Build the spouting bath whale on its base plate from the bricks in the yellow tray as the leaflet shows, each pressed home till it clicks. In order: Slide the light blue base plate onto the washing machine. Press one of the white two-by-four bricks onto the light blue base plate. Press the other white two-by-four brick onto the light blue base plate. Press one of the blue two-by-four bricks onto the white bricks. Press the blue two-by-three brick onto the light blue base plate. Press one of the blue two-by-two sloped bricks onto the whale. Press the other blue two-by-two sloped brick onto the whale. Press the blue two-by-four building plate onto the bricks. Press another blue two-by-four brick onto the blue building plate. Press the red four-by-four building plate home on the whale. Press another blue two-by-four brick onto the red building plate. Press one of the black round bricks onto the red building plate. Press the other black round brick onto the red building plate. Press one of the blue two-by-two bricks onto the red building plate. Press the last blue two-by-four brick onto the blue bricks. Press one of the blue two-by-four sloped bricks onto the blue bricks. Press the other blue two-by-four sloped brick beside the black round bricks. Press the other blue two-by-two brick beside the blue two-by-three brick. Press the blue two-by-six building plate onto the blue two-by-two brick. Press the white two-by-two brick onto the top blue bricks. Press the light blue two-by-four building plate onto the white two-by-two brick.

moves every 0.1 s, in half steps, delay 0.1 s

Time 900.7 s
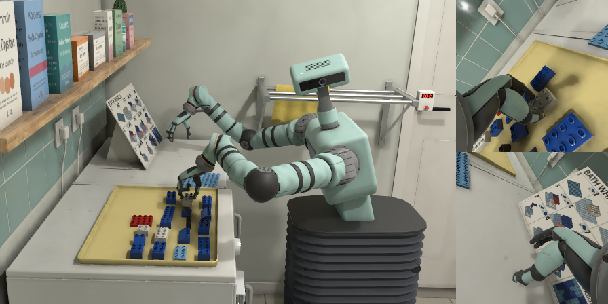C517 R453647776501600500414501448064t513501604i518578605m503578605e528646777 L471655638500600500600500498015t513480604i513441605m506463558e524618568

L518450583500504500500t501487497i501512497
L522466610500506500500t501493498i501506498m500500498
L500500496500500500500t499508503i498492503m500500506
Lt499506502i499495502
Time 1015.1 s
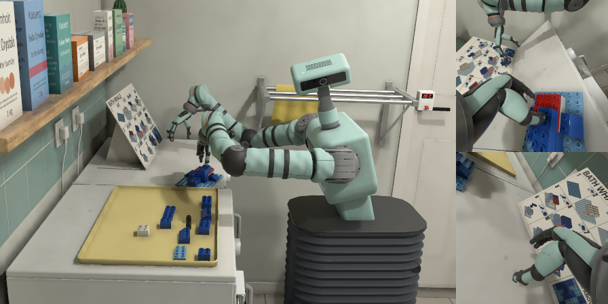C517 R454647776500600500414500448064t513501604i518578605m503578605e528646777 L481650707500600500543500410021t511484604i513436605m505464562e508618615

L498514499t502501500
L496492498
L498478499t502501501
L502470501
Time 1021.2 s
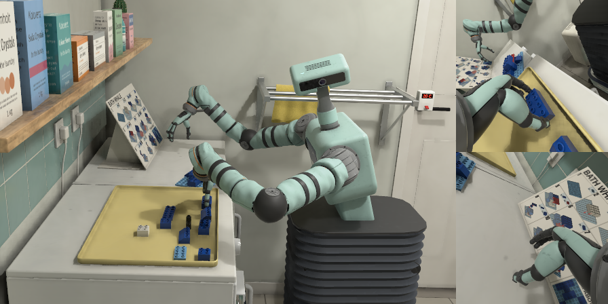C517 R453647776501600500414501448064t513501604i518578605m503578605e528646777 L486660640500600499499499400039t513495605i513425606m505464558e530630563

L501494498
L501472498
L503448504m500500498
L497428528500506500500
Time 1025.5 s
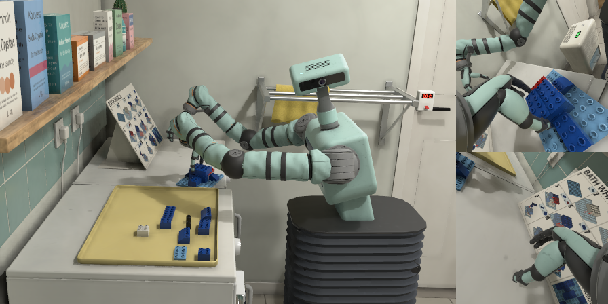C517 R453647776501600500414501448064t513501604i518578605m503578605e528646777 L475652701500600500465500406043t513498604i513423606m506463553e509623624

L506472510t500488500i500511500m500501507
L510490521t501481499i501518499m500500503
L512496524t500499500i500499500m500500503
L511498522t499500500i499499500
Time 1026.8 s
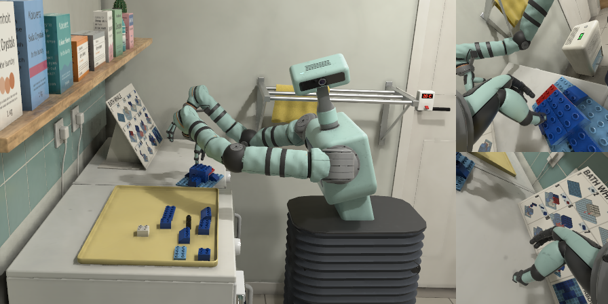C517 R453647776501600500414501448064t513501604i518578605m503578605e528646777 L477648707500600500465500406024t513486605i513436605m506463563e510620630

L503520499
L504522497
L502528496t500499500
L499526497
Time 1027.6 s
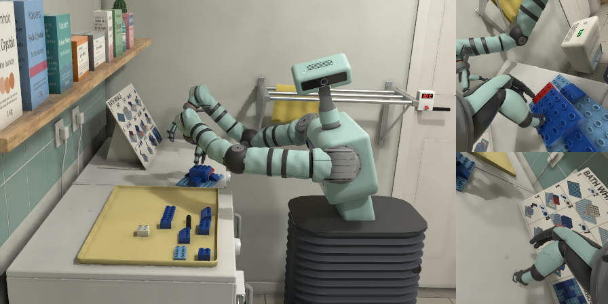C517 R454647776501600500414500448064t513501604i518578605m503578605e528646776 L477651707498600498466498406025t511486604i513436605m506463563e510621630

L499514497
L499498497t504497501
L501480494505496498500t502496501i500505500
L503460486505490498500t500495500e495482475
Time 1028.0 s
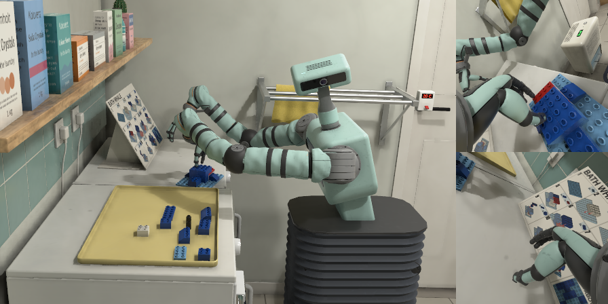C517 R453648776501600500414501448064t513501604i518578605m503578605e528647777 L477651707499600498466498406023t513485604i513436605m506463563e510621630

L504452457504482500500t499495500i500505500e492480444
L503462414502470501500t499496499i500504499
L500474386501464498500t501485496i502515496m500500498
L498486376501466498500t500498500i500502500m500501500
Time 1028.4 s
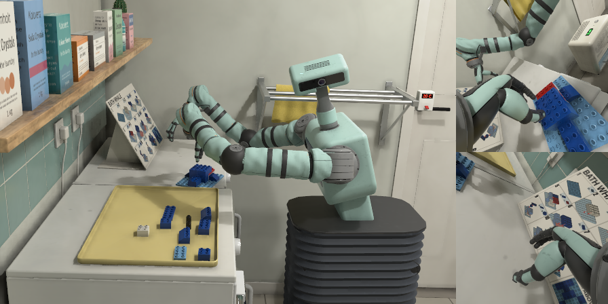C517 R453647776501600500414500448064t513501604i518578605m503578605e528646777 L476643697498600500480499402015t513480605i513441605m506463563e508618616

L496492375501468498500t500489497i501510497m500500498
L498494376499468497500t499506502i499494502m500500501
L498494376499468497500
L499498374499470497500i499493502
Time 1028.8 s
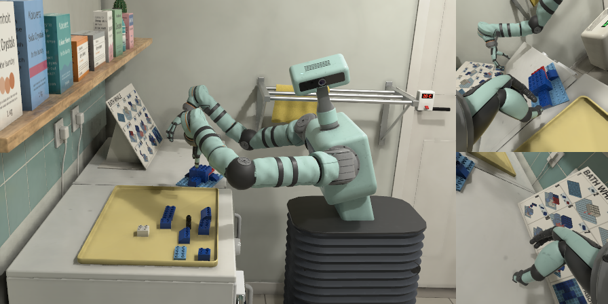C517 R453647776501600500414501448064t513501604i518578605m503578605e528646777 L476641673499600501503501400003t513472603i514450603m506463561e513618588

L497500373499470497500
L496502375498470499500
L496504375498470499500
L496506375499470497500
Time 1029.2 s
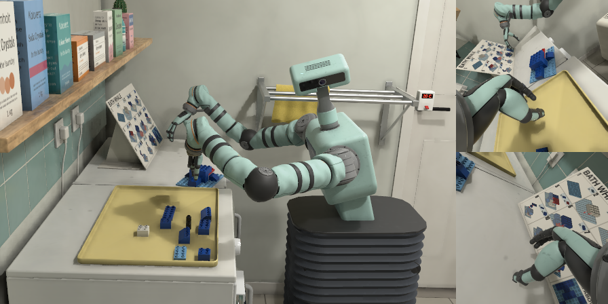C517 R453647776501600500414501448064t513501604i518578605m503578605e528646777 L475641643499600500529501404013t513478605i513443605m506463563e526618567

L498508376500470500500
L497512377500468500500
L498520380498466499500
L498528385498464499500e560484466
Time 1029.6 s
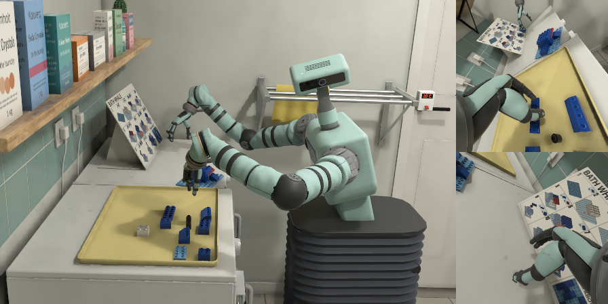C517 R453647776501600500414501448064t513501604i518578605m503578605e528646777 L474644615499600501551501414013t513478605i513443605m506463563e542616552

L500534408498468499500
L501540445498476499500
L500534478500486500500
L501516494
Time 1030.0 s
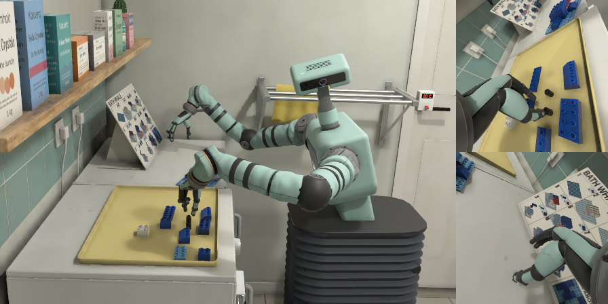C517 R453647776501600500414501448064t513501604i518578605m503578605e528646777 L474652596500600500569500428013t513478605i513443605m506463563e554614546

hold
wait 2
L502496501
hold
L501496503
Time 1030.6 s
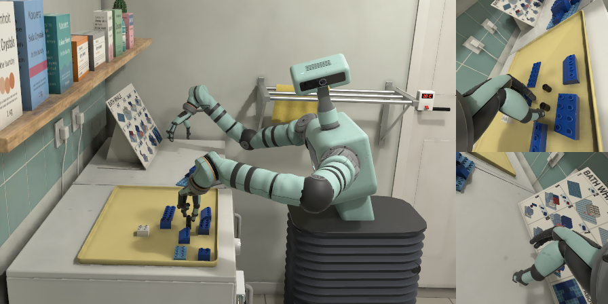C517 R453647776501600500414501448064t513501604i518578605m503578605e528646777 L474654595500600500571500430013t513478605i513443605m506463563e555614545

hold
hold
hold
L503510499
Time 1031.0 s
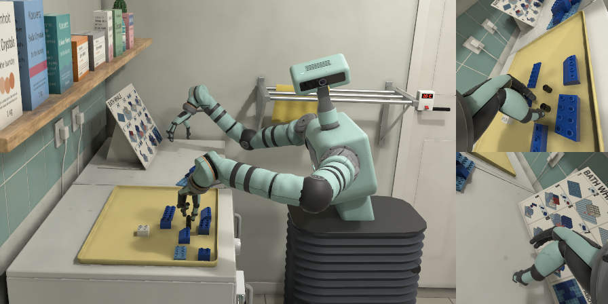C517 R453647776501600500414501448064t513501604i518578605m503578605e528646777 L473654595500600500571500430013t513478605i513443605m506463563e555614545

L503520499498498499500
L503522499
L503520499
L502512501
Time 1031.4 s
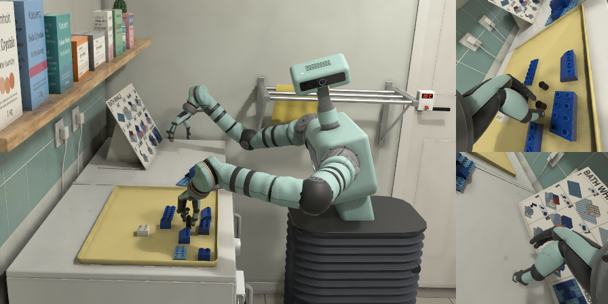C517 R453647776501600500414501448064t513501604i518578605m503578605e528646777 L474658595500600500572500430013t513478605i513443605m506463563e555616545

L504504502t500495500i500503500
Lt500493500i500505500
hold
Li500505500
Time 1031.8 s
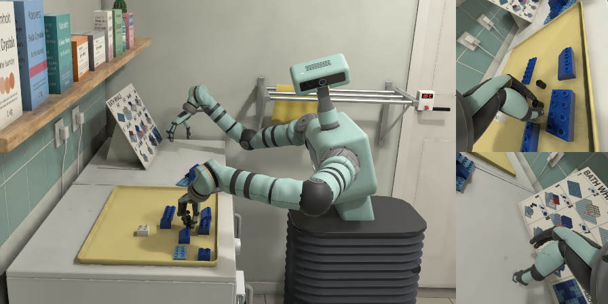C517 R453647776501600500414501448064t513501604i518578605m503578605e528646777 L474660595500600500572500430007t513474605i513446605m506463563e555616545

Lt500496499i500504499m500500499
Lt501493498i501507498m500500497
hold
Lt500491498i501507498m500500497
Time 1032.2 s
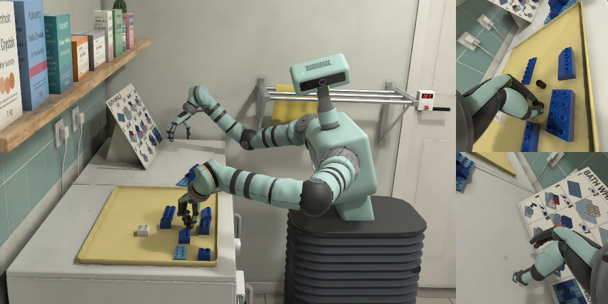C517 R453647776501600500414501448064t513501604i518578605m503578605e528646777 L474660595500600500572500430004t513472605i513448605m506463561e555616545

Lm500500497
hold
L502492501m500500497
L502472501
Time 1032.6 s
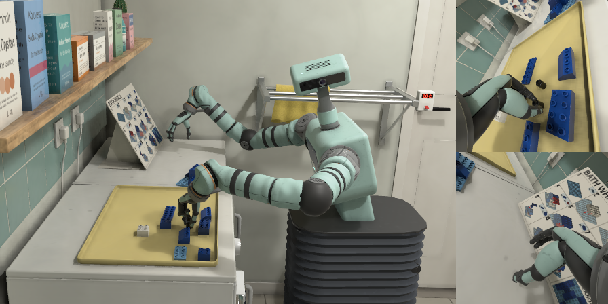C517 R453647776501600500414501448064t513501604i518578605m503578605e528646777 L474660595500600500572499430004t512472605i513448605m506463558e555616545

L502450505
L503436533500494500500m500500498
L505430565500490500500
L504444594500488500500
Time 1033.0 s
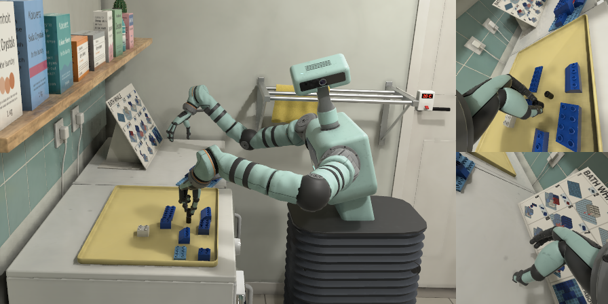C517 R453647776501600500414501448064t513501604i518578605m503578605e528646777 L474649600500600500574499432004t512472605i513448605m506463555e553614546

L504462612502488501500
L504474619502488501500
L504480619500488500500
L506484620500488500500
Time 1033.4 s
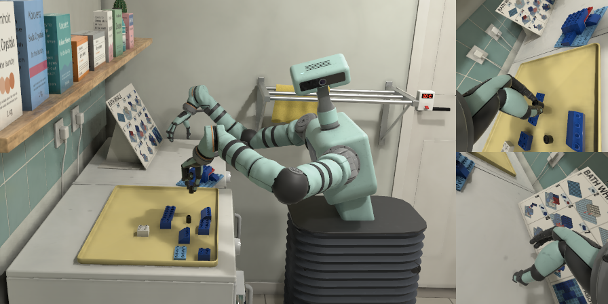C517 R453647776501600500414501448064t513501604i518578605m503578605e528646777 L474642625501600500580499439004t512472605i513448605m506463555e541612553

L506486620502490501500
L506488620501490503500
L507492618501490503500
L507494618502490501500
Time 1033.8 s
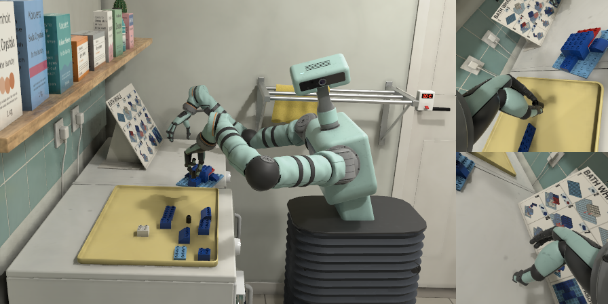C517 R453647776501600500414501448064t513501604i518578605m503578605e528646777 L475639652500600499584499446004t512472605i513448605m506463555e524610569

L504496619502488501500
L504498619502488501500t502493498
L505500617502490501500
L505502617502488501500
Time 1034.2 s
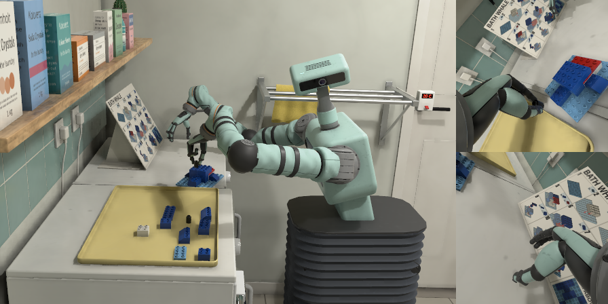C517 R453647776501600500414501448064t513501604i518578605m503578605e528646777 L475639679500600499589499454004t513472605i513448605m506463555e513606592

L505506617502488501500
L505510613502488501500
L505516601504488502500
L504524567504490502500
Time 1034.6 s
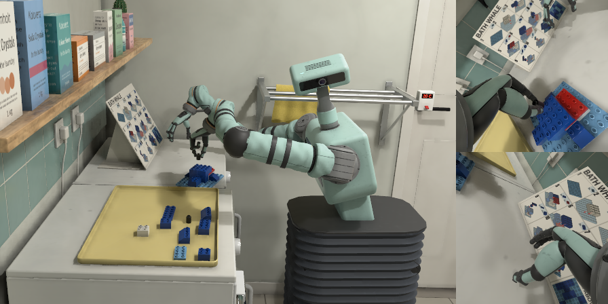C517 R453647776501600500414501448064t513501604i518578605m503578605e528646777 L476642705501600499593499462004t513472605i513448605m506463555e510604619

L502528532502492501500t500492497
L500518509502496501500
hold
hold
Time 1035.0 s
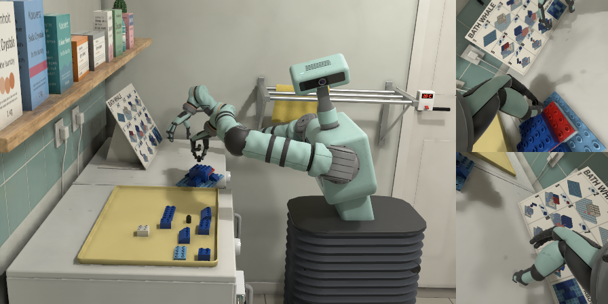C517 R453647776501600500414501448064t513501604i518578605m503578605e528646777 L476647712500600499594500466004t513472604i513448605m506463555e511606630

hold
hold
hold
hold
L503498495
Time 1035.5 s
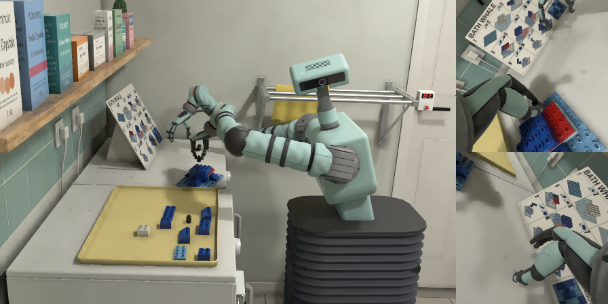C517 R453647776501600500414501448064t513501604i518578605m503578605e528646777 L476647712500600500594500466004t513472604i513448605m506463555e511606630

hold
hold
hold
L505496498500498500500t500489497i502511497m500500499
L507498499500496500500t500488496i502512496
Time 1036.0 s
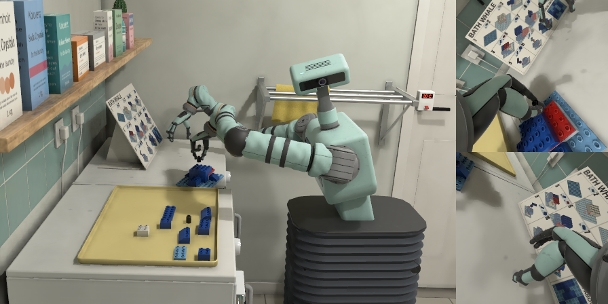C517 R453647776501600500414501448064t513501604i518578605m503578605e528646777 L476647711500600500594500467004t513472604i513448605m506463555e511606629

L505512498
L504526497i502512496m500499499
L501520494
L499506488t501488496
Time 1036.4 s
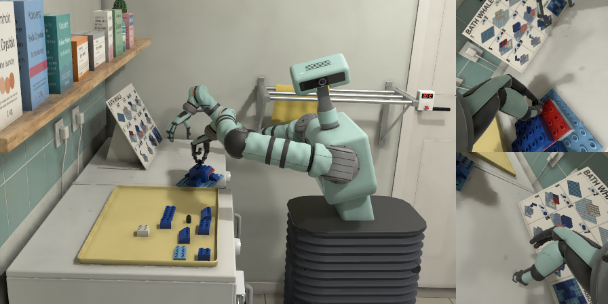C517 R453647776501600500414501448064t513501604i518578605m503578605e528646777 L477651711500600499595500468004t512471604i513448605m506462553e510608630

L500502491
L502502496
L505500498
L506500496
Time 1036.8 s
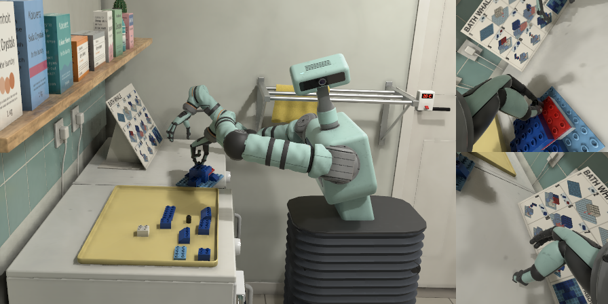C517 R453647776501600500414501448064t513501604i518578605m503578605e528646777 L476652710500600500595500468004t512471604i513448605m506462553e510609628

L504498497
L498498499
L497498501
L498498499
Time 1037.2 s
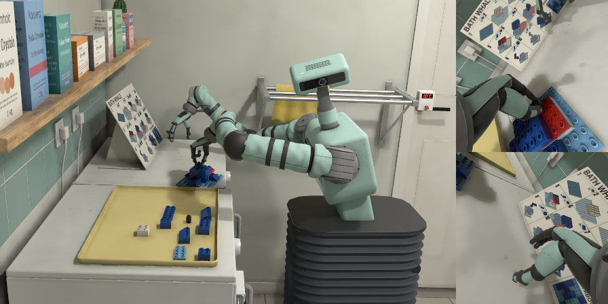C517 R453647776501600500414501448064t513501604i518578605m503578605e528646777 L476652711500600500595500468004t512471604i513448605m506462553e510609628

L501498498
L504500497
L506502496
L504506497t502488497
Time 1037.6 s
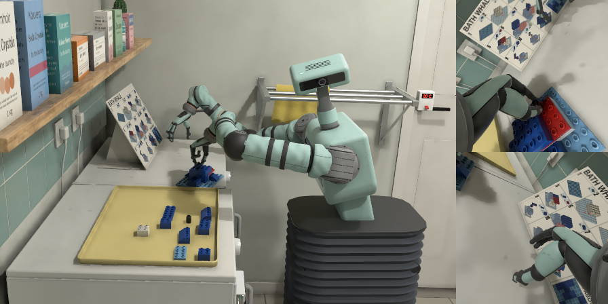C517 R453647776501600500414501448064t513501604i518578605m503578605e528646777 L476653711500600500595500468004t512471604i513448605m506462553e510609629

L504506497
L504506497
hold
Lt502489496i501511496
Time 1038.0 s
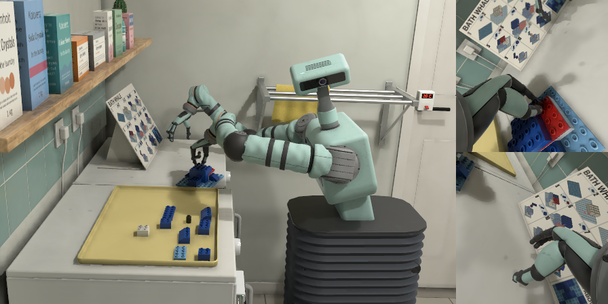C517 R453647776501600500414501448064t513501604i518578605m503578605e528646777 L476654710500600500595500468004t512471605i513448605m506462553e510610628

Lt502490497i501510497
Lt502491497
Lt502493498i501508498
L501500498t501497499i501503499
L501496498t500501500i500499500
L504496497t500501500
L504492497t500501500i500498500
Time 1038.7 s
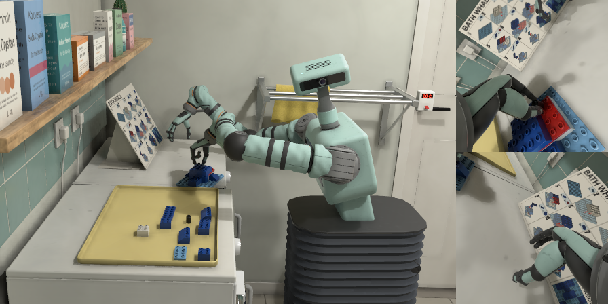C517 R453647776501600500414501448064t513501604i518578605m503578605e528646777 L476654711500600500595500468005t512472605i513448605m506462553e510610629

L504472497t500502500i500498500
L503452490502498501500i500498500
L501446458502494501500t501505500i500497500m500501503
L501452420500490500500m500500505
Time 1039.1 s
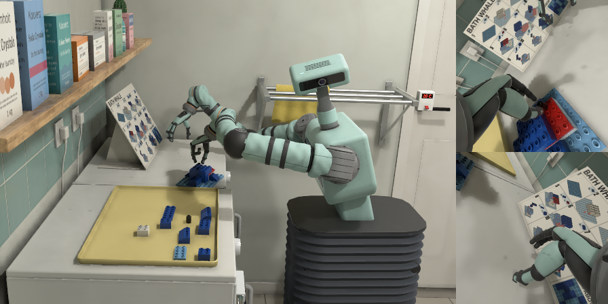C517 R453647776501600500414501448064t513501604i518578605m503578605e528646777 L476648710500600500595500469008t512474605i513445605m506462553e510607628

L498468394500488500500
L497480382498490499500m499500505
L497488377499490497500m499501504
L497492377499490497500
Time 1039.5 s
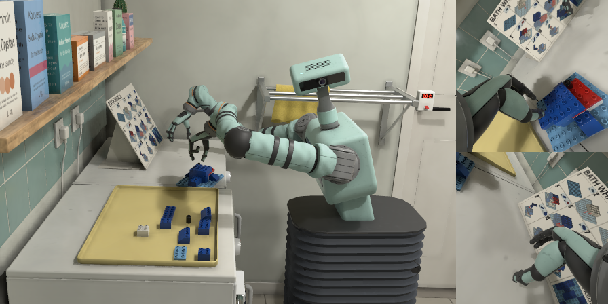C517 R453647776501600500414501448064t513501604i518578605m503578605e528646777 L476641689499600501597501476013t513478605i513443605m506462558e510602608

L497496377498490499500m500501503
L499498378498490499500m500500502
L500500377499490497500
L498502376499490497500
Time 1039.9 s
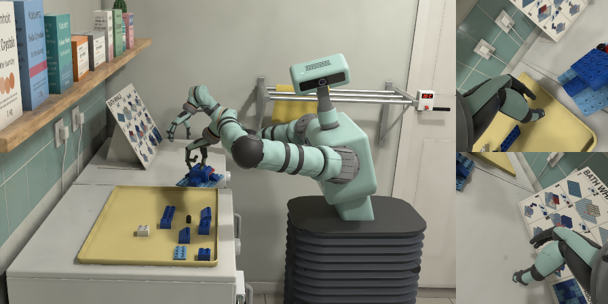C517 R453647776501600500414501448064t513501604i518578605m503578605e528646777 L475641662499600501599501483013t513478605i513442605m505464562e517602585

L497506377498490499500
L497508377498490499500
L497510377498490499500
L498514380498490499500
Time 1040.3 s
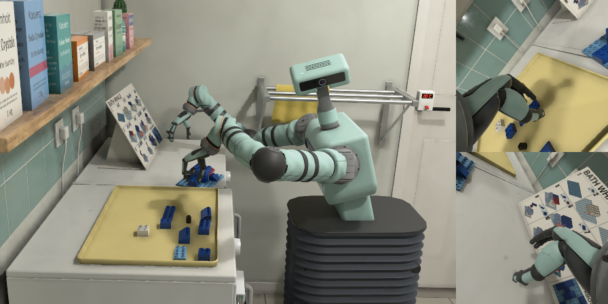C517 R453647776501600500414501448064t513501604i518578605m503578605e528646777 L474642635500600501600500491013t513478605i513442605m505463562e530604565

L500524386498490499500
L499532396500490500500
L500538430500492500500
L499538466498494499500
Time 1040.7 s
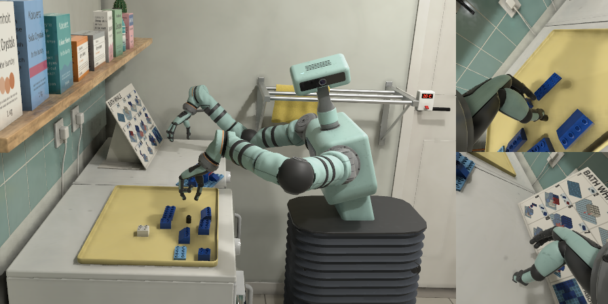C517 R453647776501600500414501448064t513501604i518578605m503578605e528646777 L473648610500600501600500498013t513478605i513442605m505463562e545606551

L502524487
hold
L502498501
hold
